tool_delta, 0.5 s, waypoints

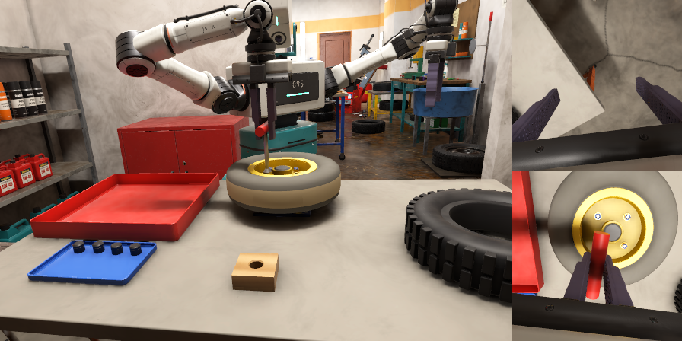R 14 149 784, 0 100 0, 96 0 -28, 21. L 527 119 1014, 0 100 0, 55 0 83, 128. Base. Camera 1197, -2 29 96, 100 6 0

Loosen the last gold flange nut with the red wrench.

R499501500500499366479 L500500500 B500500500
